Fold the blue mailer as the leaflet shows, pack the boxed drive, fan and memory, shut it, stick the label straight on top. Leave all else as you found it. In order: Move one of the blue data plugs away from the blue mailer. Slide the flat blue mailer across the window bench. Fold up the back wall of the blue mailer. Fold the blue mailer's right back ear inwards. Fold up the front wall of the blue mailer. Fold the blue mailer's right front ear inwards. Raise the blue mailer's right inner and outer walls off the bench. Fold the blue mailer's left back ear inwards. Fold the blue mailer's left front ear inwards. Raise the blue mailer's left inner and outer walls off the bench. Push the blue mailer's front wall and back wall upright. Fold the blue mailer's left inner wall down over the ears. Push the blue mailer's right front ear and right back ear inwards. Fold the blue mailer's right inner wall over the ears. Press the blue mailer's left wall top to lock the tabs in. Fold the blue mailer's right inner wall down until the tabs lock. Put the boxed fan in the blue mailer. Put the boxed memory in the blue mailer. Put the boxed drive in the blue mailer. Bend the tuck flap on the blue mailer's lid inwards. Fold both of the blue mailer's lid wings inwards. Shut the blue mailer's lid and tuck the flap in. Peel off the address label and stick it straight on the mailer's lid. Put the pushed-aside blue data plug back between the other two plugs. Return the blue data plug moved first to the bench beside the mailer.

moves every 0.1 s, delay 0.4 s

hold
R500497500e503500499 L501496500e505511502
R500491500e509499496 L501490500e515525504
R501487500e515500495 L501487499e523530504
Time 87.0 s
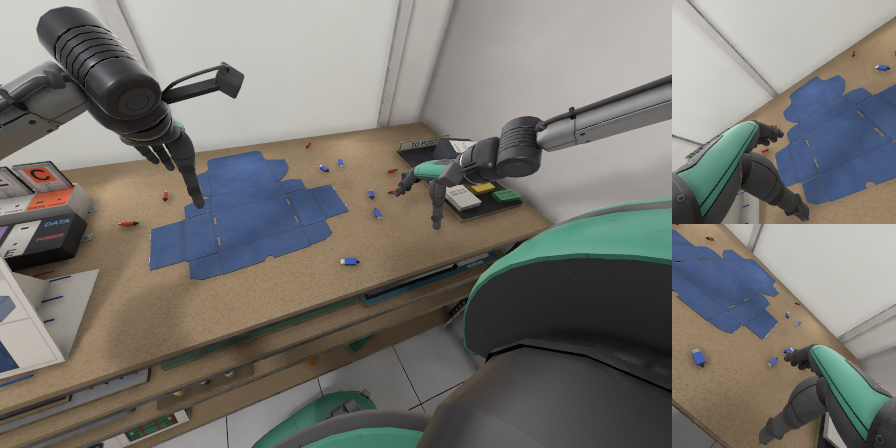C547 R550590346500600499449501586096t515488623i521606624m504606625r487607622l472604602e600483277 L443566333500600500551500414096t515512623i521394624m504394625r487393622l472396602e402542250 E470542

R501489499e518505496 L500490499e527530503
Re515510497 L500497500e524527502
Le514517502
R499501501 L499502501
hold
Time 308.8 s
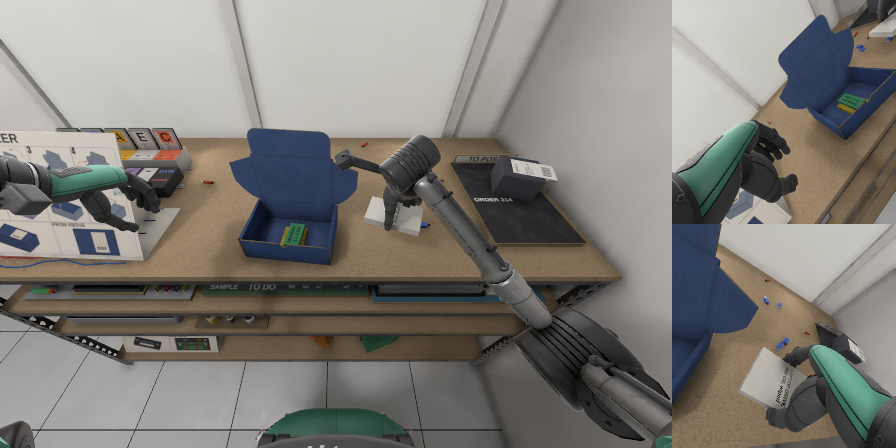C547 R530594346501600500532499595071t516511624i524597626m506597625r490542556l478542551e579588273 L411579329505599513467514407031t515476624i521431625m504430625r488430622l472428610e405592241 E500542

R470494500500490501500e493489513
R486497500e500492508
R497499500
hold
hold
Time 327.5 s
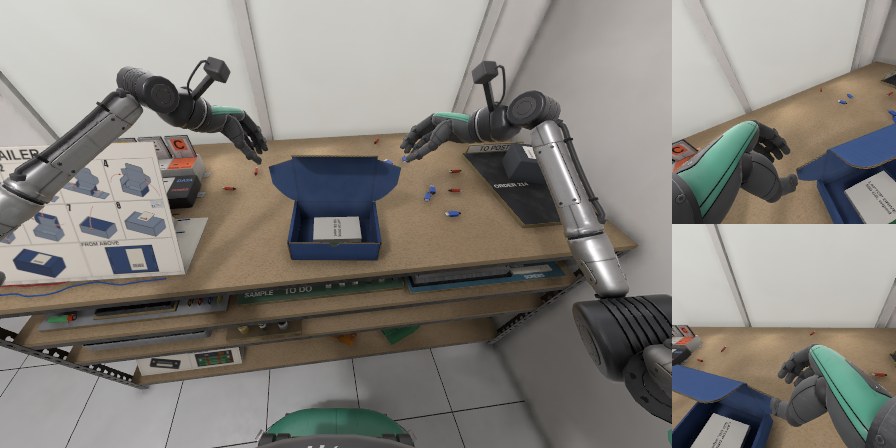C547 R542571373434575501499497600030t515525624i521569625m504569625r487570622l472572609e593577276 L457572373543590503500503400031t515476624i521431625m504431625r488430622l472428610e396556276 E500542

R496503499500501497500 L504502500500500497500
R490508499499502493500 L510506499500499494500
R484512499499502491500 L514510499500499493500
R482514499499502491500 L516512500499499493500
R483515499499502494500 L517512500499499495500
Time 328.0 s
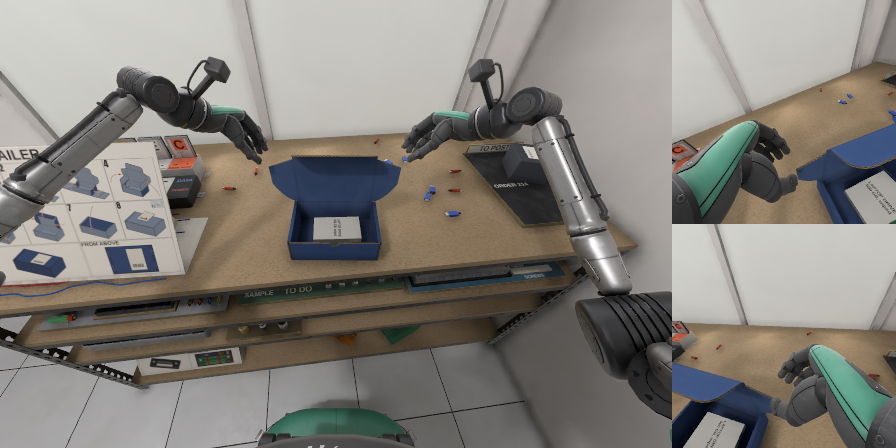C547 R543571373436577502500497600030t515525624i521569625m504569625r487570622l472572609e593576276 L458572373544590503500503400031t515476624i521431625m504431625r488430622l472428610e396556276 E500542

R484514500 L517512500
R486513500 L515511500
R488510500 L513510500e504502502
R491506500 L508507500
R496502500
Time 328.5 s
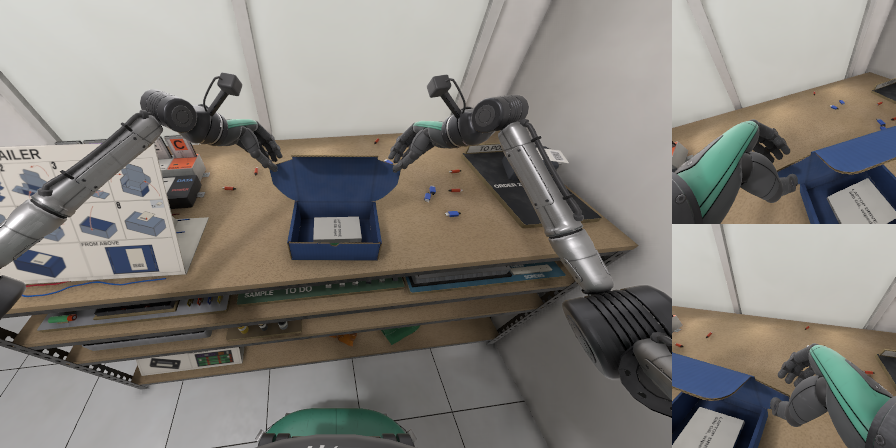C547 R535579373447585503503499600030t515525624i521569625m504569625r487570622l472572609e591577277 L466578373553585503502502400031t515476624i521431625m504431625r488430622l472428610e398560276 E500542

hold
R500500500
Ri500501500r500499500l501499500 Lr500501500
Rt500504500i500496500m500496500r500495500l501495500 Lt500495500i500504500m500505500r500505500l500505500
Rr500495500l500495500 Lr500505500
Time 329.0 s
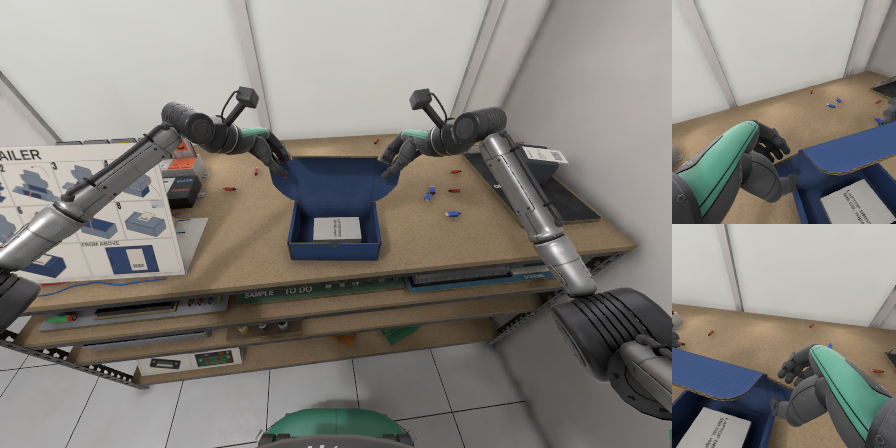C547 R530583373447585503503498600030t515525624i521569625m504569625r487570622l472572609e588579277 L470582373553585503502502400031t515476624i521431625m504431625r488430622l472428610e400561277 E500542

Rt500504500m500495500r500495500l500495500 Li500504500m500505500r500505500l500506500
Rt500503500i500496500m500495500r500495500l500495500 Lt500496500i500504500m500505500r500505500l500506500
Rt500503500i500496500m500495500r500495500l500495500 Lt500496500i500504500m500505500r500505500l500506500
Rt500503500i500496500m500495500r500495500l500495500 Lt500496500i500505500m500505500r500505500l501506500
Rt500503500i500496500m500495500r500495500l500495500 Lt500496500i500505500m500505500r500505500l501507500
Rt500503500i500496500m500495500r500495500l500495500 Lt500496500i500505500m500505500r500505500l500506499
Rt500504500i500496500m500495500r500494500l500495500 Lt500496500i500505500m500505500r500505500l500506499
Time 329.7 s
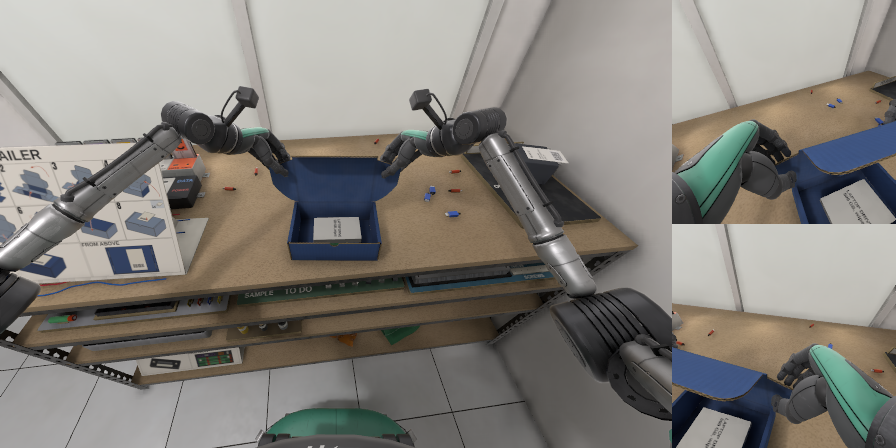C547 R530583373447585503503499600020t515529624i521565625m504563625r487563622l472565609e588579277 L470582373553585503502502400019t515471624i521436625m504437625r488437622l472435610e400561277 E500542

Rt500504500i500496500m500495500r500494500l500495500 Lt500496500i500505500m500505500r500505500
Rt500504500i500496500m500495500 Lt500496500i500505500m500505500l500502500
Rt500502500i500496500 Li500505500m500501500
Rt500499500i500495500 L501500500t501494498i500502499m500501499r500502499l500503500
Rt500502499i500498500l500498500 Lt501487495i499505497m500503497r500502499
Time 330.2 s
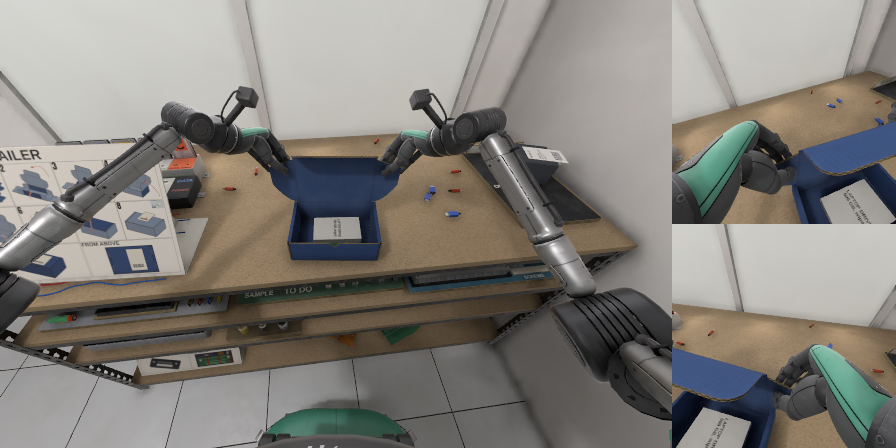C547 R530583373447585503503498600008t515534624i521558625m504555625r487555622l472557609e588579277 L470582373553585503502502400005t515464624i521443625m504445626r488445622l472445609e400561277 E500542

Rt501509498i500498499m500498499r500498499l500496500 Lt502483493i499507496m500505497r500503499
Rt501515495i499496497m500496498
Rt501518494i499494497m500495497r501497499 Lt502484494i500508497m500505498l500501500
Rt501516494 Lr501503499
Ri500493498m500494497
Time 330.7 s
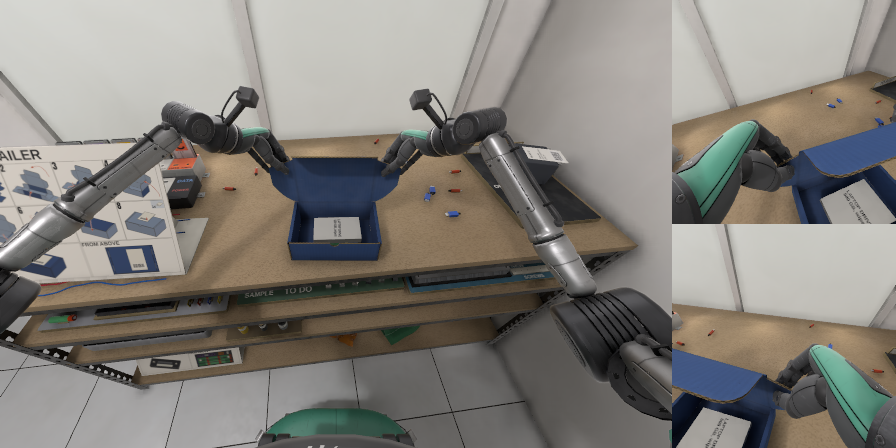C547 R530583373447585503503498600002t515535624i521552625m504551626r487552622l472553609e588579277 L471582373553585503502502400000t515462624i521448625m504447625r487448622l472449609e400561277 E500542

Ri500493497r500497498
hold
hold
hold
hold
R500499499499502500500 L500499499500498500500
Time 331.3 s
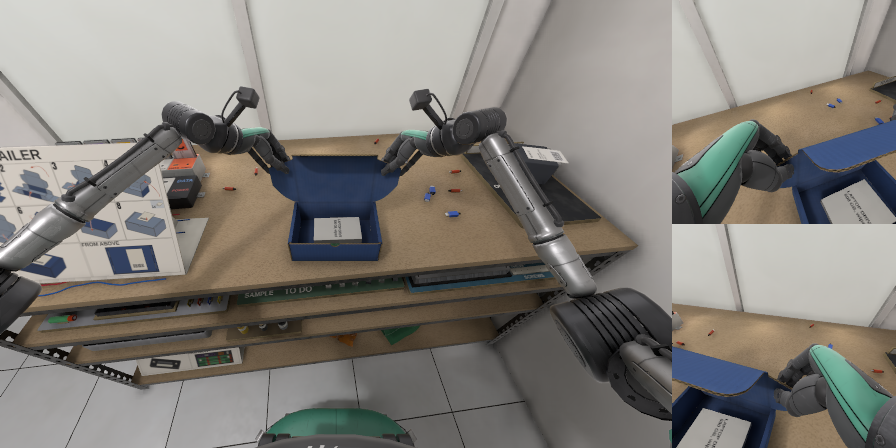C547 R530583373447585503503498600000t515538624i521552624m504551625r487551622l472549609e588579277 L471582373553585503502502400000t515461624i522447625m504448625r488449622l472451609e400561277 E500542

R500499499499504500500 L500499499499496500500
R500499498498508500500 L500500498498492499500
R500500496496512500500 L500500496496487499500
R499500495495515501500 L500500495495484498500
R499500495495517502500 L500500495495482498500
R499500495495518503500 L501500494494482498500
R499501494494519503500 L501501494494481497500
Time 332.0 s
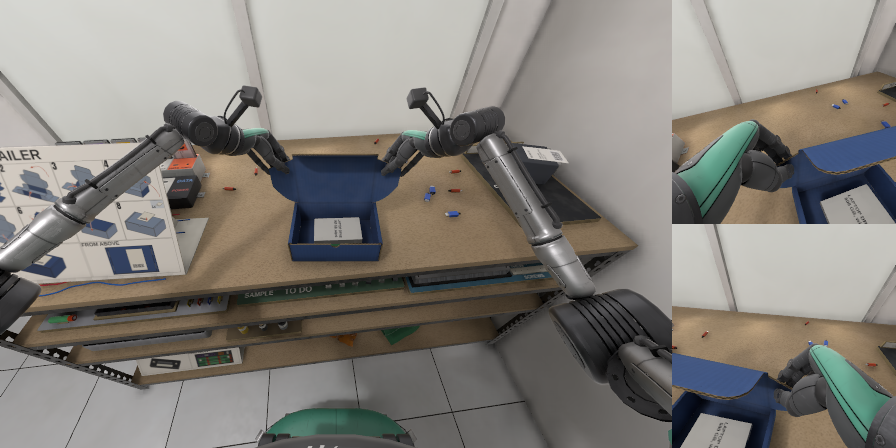C547 R530583373447585506512501599000t515538624i521552624m504551625r487551621l472549609e588579277 L471582373553584506511500401000t515461624i522447625m504448625r488449622l472451609e400562277 E500542

R499501494494519503500 L501501494495481496500
R498501494495518504500i499495498r501497499l501499500 L501501494495481496500
R498502494495518505500 L502501494495481495500
R498502494495518505500 L502502494495481494500e506502503
R498502494495518506500 L502502494495482493500
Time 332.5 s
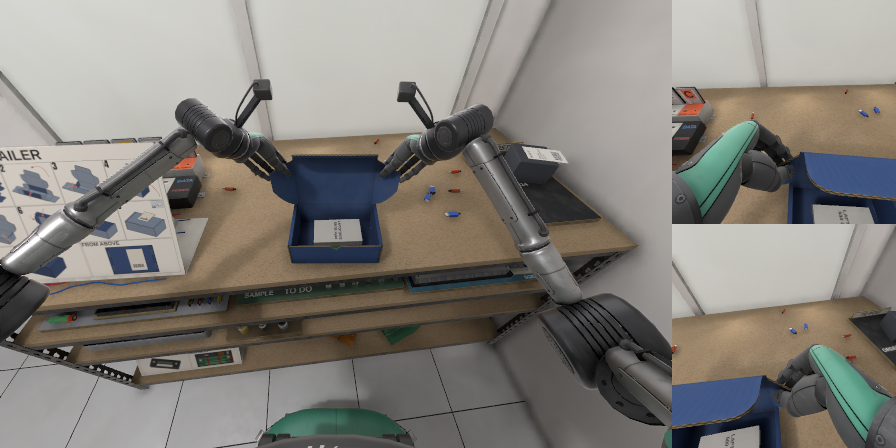C547 R530583371446583515542511590000t515538624i521551624m504551625r487552622l472549609e585582276 L471582371553583516542490410000t515462624i522448625m504448625r488448622l472450609e401563277 E500542

R497503494496518507500i500497499m501493497 L502502494496482492500
R497503494497518508500e491507498 L503503494497482491500t501483493i499505498l501501500
R497504493498518509500t502518494r500498499l499500500 L503503493498482491500
R496504493500518509500 L503504493500483491500
R495505492501518509500i500498500m500493497l501500500 L504504492501483491500
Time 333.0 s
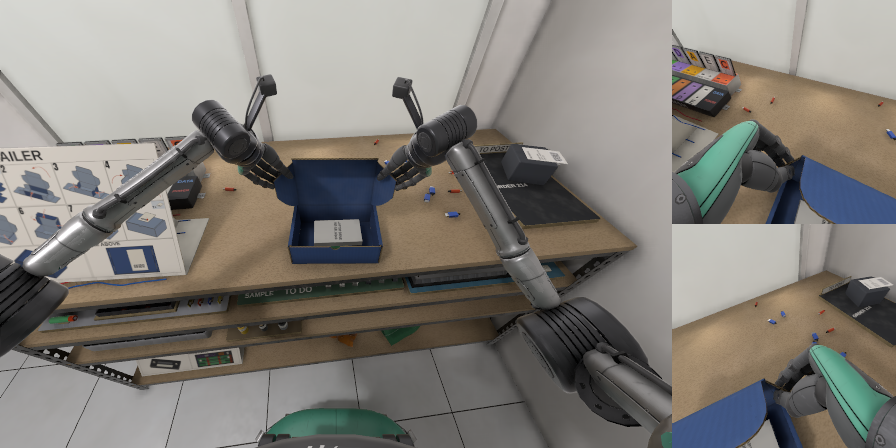C547 R529583368445579527567523570000t515537624i521550624m504551625r488552622l472549609e580585277 L472582368555579527568477430000t515463624i522449625m504448625r488448622l472450609e404565279 E500542

R494506491503517509500 L505505490503483491500
R494507490506516508500 L506506489506483492500t501480493i499503499m501504499r500502499
R493509489509515506500 L507507488510484494500e503513492
R493510488512514504500t503520493i500500499r501497499l499500500 L507508488512486495500
R494512488514512503500 L505511488515490497500
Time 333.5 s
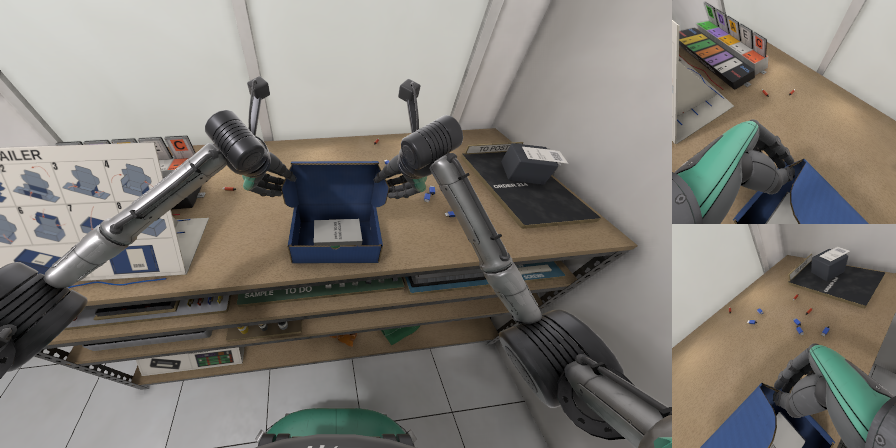C547 R528583364446571545582534546001t514535625i521550624m504552626r487553622l472549609e574589274 L473583364554571545582466455001t514465625i521450624m504448625r488448622l473451609e407570278 E500542

R495514488516508500500e508513473 L504512488517494500500
R496514489518505497500e513510473 L503513488518498502500e498520477
R497514490518503494500e514507475 L503513489518501504500e500525471
R498515490518502493500i499498499m501490495l501500499 L502514490519503505500e500525467
R499515490518501494500 L502514490519503505500t502481493m500506497r501504498e500522466
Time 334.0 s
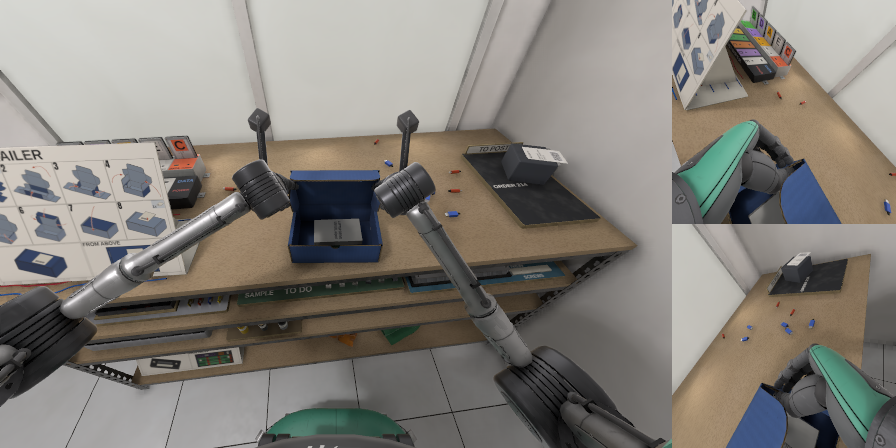C547 R526586359457554572590531531001t514535625i521550624m503553626r488553622l472549609e572596264 L475585359544554572590469469002t514464624i520449625m505446626r487447622l473451609e409577274 E500542

R499515491517501495500 L501514491518503504500e500518467
R499514492515501495500 L500512492516504503500e499514470
R499511495511500497500 L500510495511504502500r500501499e499509479
R500507498
hold
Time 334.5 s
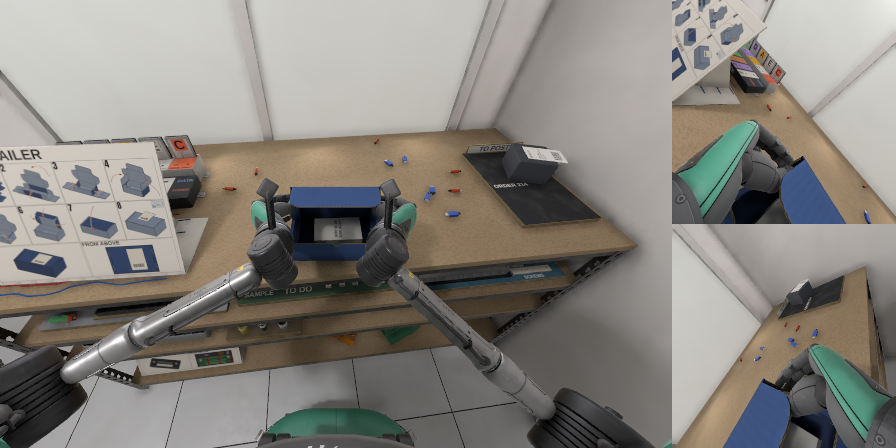C547 R526591353466531589594511532000t515537624i520551624m503552626r488552622l473549609e579600251 L475591353541531586591489461000t515463624i520448625m505447626r488448621l473451609e409588260 E500542

hold
Lt501482494r500499500
Rt500514495i500498500m501493496r499500500 L500501501500501500500t500492498i500503499m500503499r500499500
Rt500512496i501499500l500501501 L500501501501501499500t500501500i500499500m500499500r500501500e502504494
Rt499510497 L500502501501501498500r500499500l500499500e504506491
R500502501499499499500i500499500m501494497 Lt500501500i500498500m500498500r500498500l500498500e504505492
Rt499509497i499500500l500499500 L500501501500500498500t500501500i500498500m500497500r500497500l500497500e504504493
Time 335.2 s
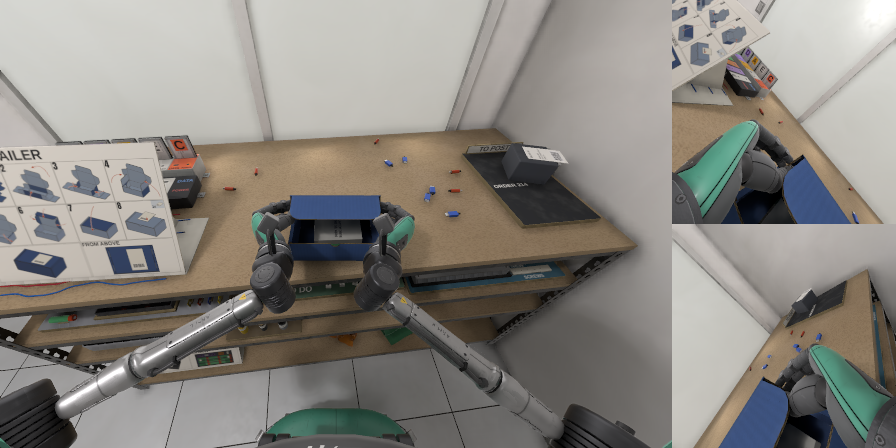C547 R526594351468520592595504532000t516537624i520552624m503552626r488551621l473549608e581600247 L475593351543521588590496457000t515463624i520448625m504447626r488449621l473451609e409592251 E500542

L499500501501500497500t500503500i500497500m500496500r500496500l500496500e505505493
Rm501495498 L499501501t499509499i500490500m500490500r500491500l499487501e504505492
Rt499508498i501500500 L499501500501501498500t500513499i500485500m500487499r500485501l500481500e504505492
Rr501500500 L499501498501502497500t500516500i500482500m500484500r500482501l499482500e501503490
Rt498508498 L498502494501504497500t500513500i500484500m500485500l500483500e496501487
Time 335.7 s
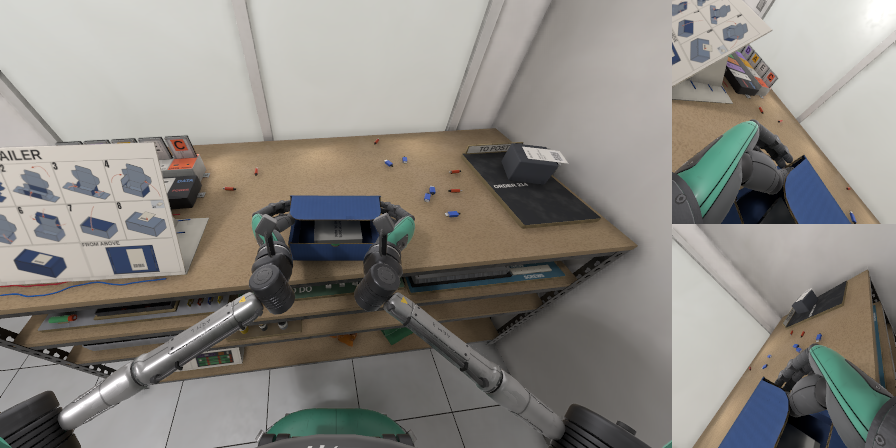C547 R526594351467521592594503533000t515537624i521552625m504552625r487552621l472550609e581600247 L475594351544519588590494457006t516466625i520445625m504445626r488447621l473449609e411594248 E500542

L495502487500507498500t500507500r500489500l500488500e487496480
Rr500501500 L492502482498511500500l501492500e479491475
L487499484495513503500e472484478
Rt498507497r500499500 L485498489492514506500i501500500e469479486
L484496494492513509500e468474494
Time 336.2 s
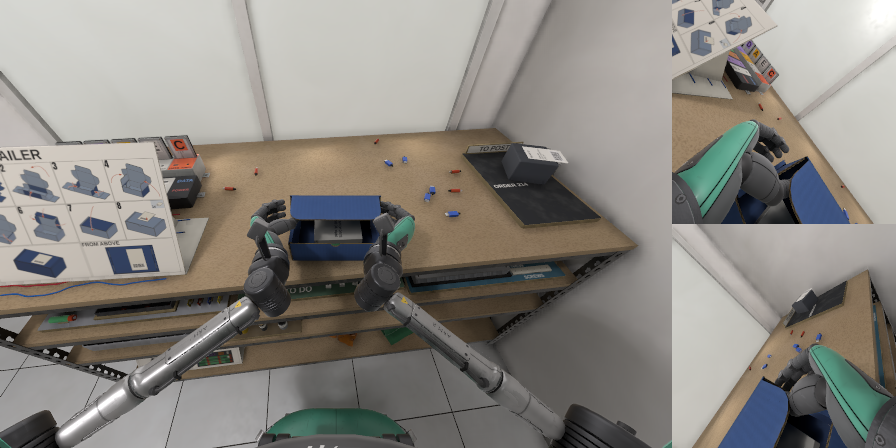C547 R526594351467521592594504533000t516537625i521553625m505552626r488552621l472549609e581600247 L474594350547515587588491453043t515483624i520425625m504425625r488426622l472426610e411596242 E500542

L484496496492513511500e467468502
L485495497493512513500e467462507
L486494497494511514500
L487494498494511515500
L488495499494511516500
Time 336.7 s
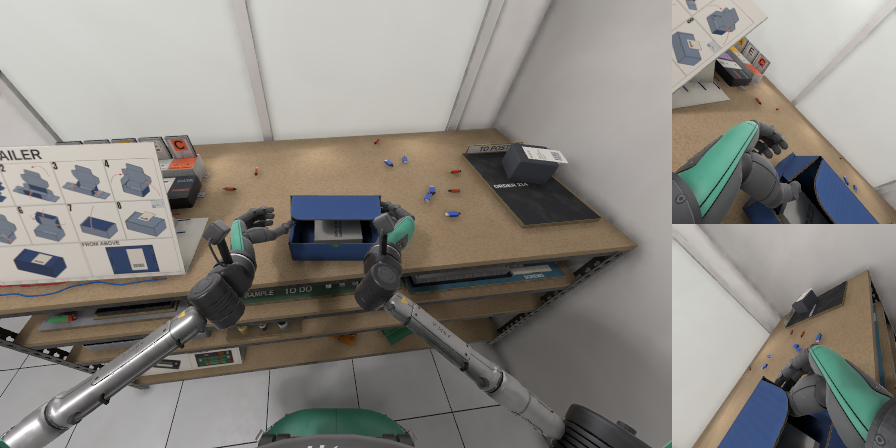C547 R526594351467521592594503533001t515537624i521553625m505552626r488552622l472549609e581600247 L468594343564527572576491436050t515486624i521421625m504421625r488420621l473418610e397587233 E500542

L491494499495511516500
L494494500496511516500
L497493502496511515500
L500491504496511515500
L503484508497512515500
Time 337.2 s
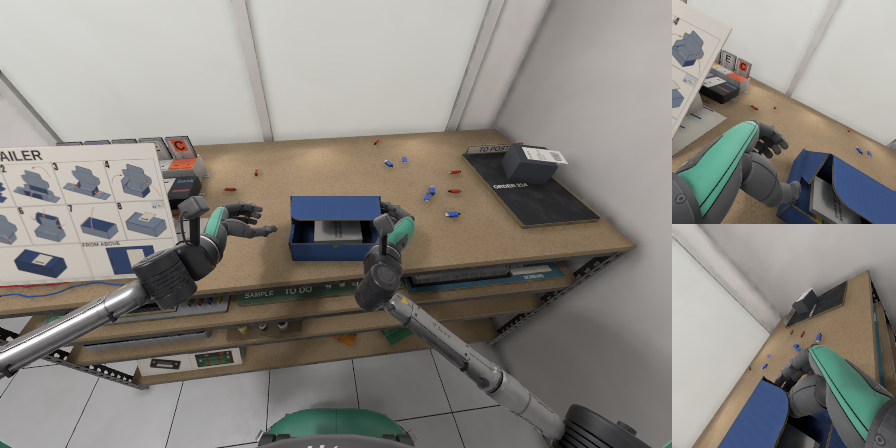C547 R526594351467521592594503533001t515537624i521553625m505552626r488552622l472549609e581600247 L461593341566552553562501422050t515486624i521421625m504421625r488420621l473418610e383567238 E500542

L506478511498513514500
L510474514498513514500
L514472515498513515500
L520473515499512515500
L524476513499511515500
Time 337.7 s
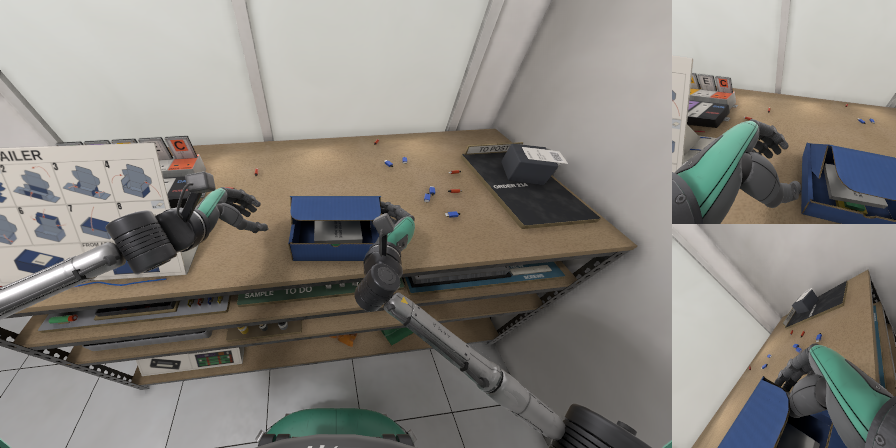C547 R526594351467521592594503533001t515537624i521553625m505552626r488552622l472549609e581600247 L460588341558573536543510410050t515486624i521421625m504421625r488420621l473418610e380558244 E500542

L528484509499510515500
L533491505499509516500
L544498502499508516500e536502543
L554501500500507516500
L558503499500506516500
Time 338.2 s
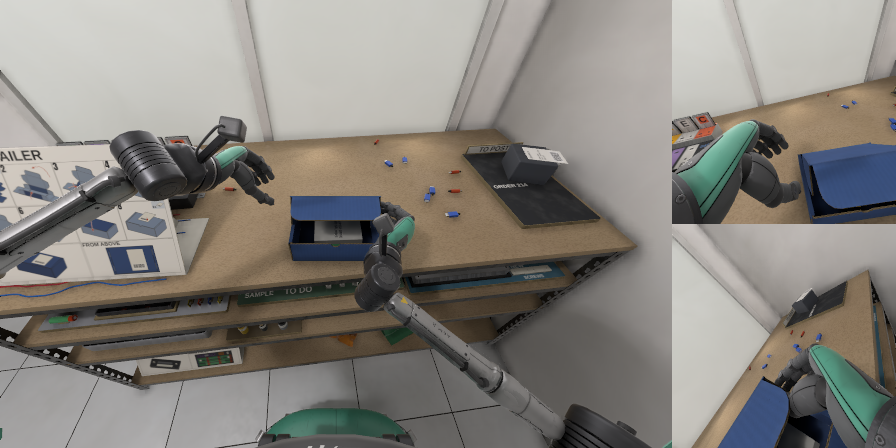C547 R526594351467521592594503533001t515537624i521553625m505552626r488552622l472549609e581600247 L468575348542588522519515403050t515486624i521421625m504421625r488420621l473418610e387561261 E500542

L559504498500505515500
L559504498501504514500e555488534
L554504498501504512500e551484527
L533502499501502507500e532489514
hold
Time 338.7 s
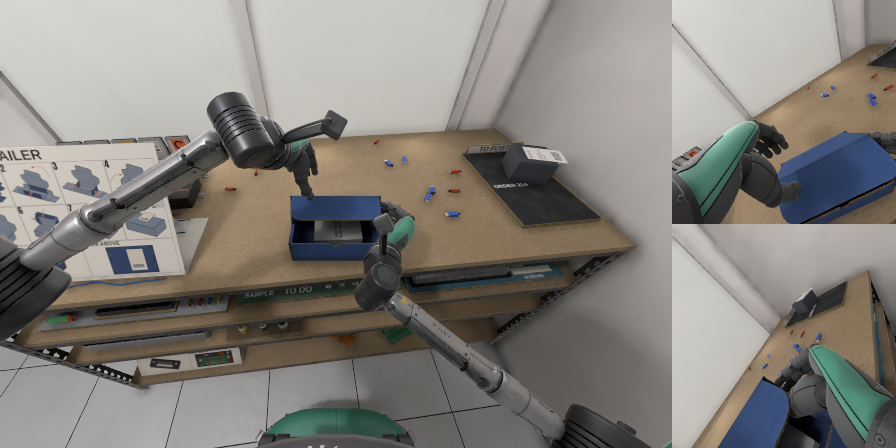C547 R526594351467521592594503533001t515537624i521553625m505552626r488552622l472549609e581600247 L491574349517597515500515401050t515486624i521421625m504421625r488420621l473418610e409561284 E500542

Rt499507498i499498499 L500500500501500500500
hold
L500500500
Rt499505499i500499500m500497499 L500500500
R499501501500498501500t500502499i501500500m500499499 L500503500
